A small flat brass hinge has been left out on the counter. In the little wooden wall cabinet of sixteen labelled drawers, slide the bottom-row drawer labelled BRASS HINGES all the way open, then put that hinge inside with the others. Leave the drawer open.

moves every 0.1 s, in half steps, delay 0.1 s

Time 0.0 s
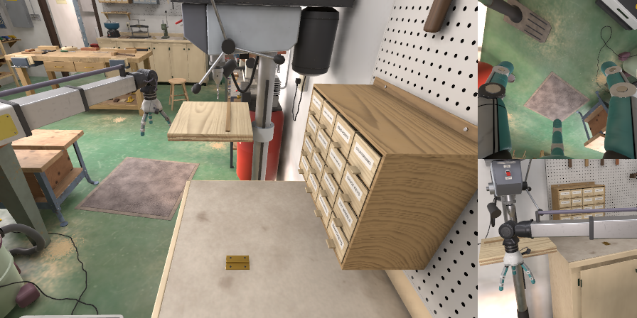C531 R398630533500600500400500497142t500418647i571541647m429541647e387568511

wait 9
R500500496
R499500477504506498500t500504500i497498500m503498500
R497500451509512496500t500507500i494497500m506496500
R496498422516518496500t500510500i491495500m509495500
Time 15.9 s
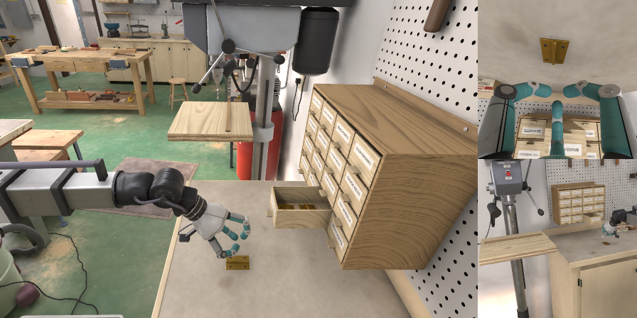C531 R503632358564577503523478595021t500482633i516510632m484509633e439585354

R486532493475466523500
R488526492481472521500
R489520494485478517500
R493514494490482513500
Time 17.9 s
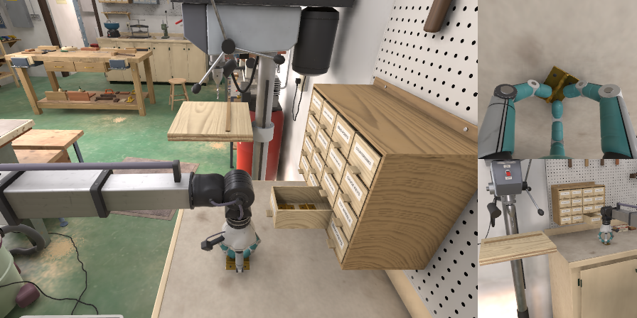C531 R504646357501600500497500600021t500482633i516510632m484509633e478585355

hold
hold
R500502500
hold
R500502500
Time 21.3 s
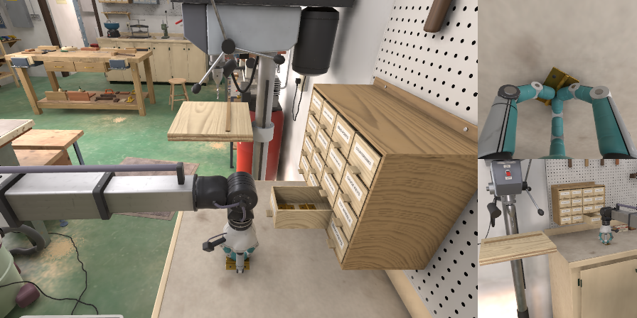C531 R504648357501600500497500600003t500487632i507504632m493504632e479586355

R500466500e500466500
R500456500e500460500
R500448500e500454500
R500438500e500452500
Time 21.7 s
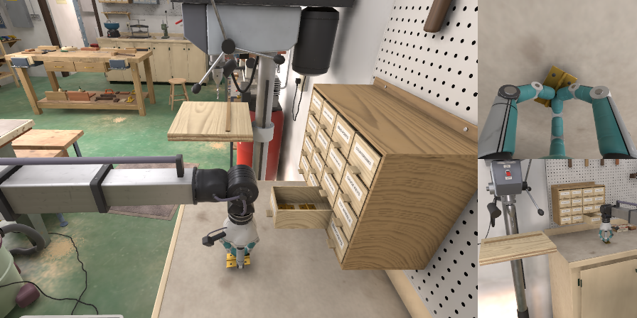C531 R504641357501600500497500600003t500487632i507504632m493504632e479578355

R500438500e500454500
R500440500e500454500
R500438500e500454500
R500440500e500454500
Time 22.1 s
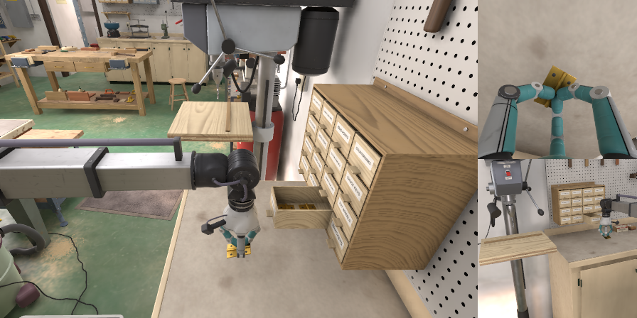C531 R504631357501600500497500600003t500487632i507504632m493504632e479568355

R500440500e500454500
R500438500e500454500
R500440500e500454500
R498438501e500454500
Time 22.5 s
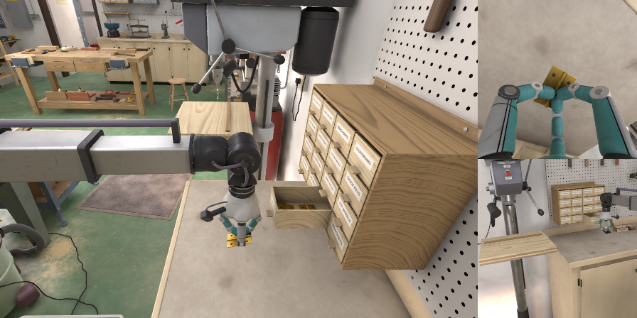C531 R504621357501600500497500600003t500487632i507504632m493504632e479558355

R498440501e500454500
R500440500e500454500
R500440500e500454500
R500438500e500454500
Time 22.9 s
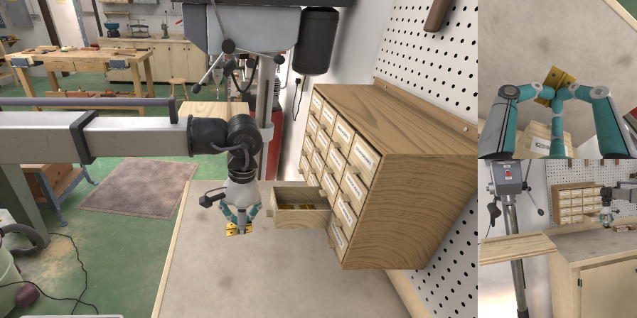C531 R504611357501600500497500600003t500487632i507504632m493504632e479548355

R500440500e500454500
R500444500e500454500
R500454500e500454500
R500466500e500468500
